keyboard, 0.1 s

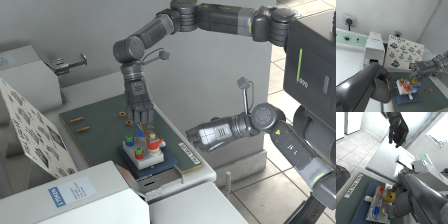R -96 999 1316, 0 100 1, 27 1 -96, 21, tips 14 21 125, 15 72 125, 6 43 74, -10 41 66, -22 39 59. L 43 927 1184, -43 58 69, 85 0 53, 6, tips 15 -31 124, 15 -63 126, 6 -43 74, -10 -40 66, -21 -39 59. Base. Camera 1141, -2 59 81, 100 3 0

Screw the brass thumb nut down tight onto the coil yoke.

R> q11
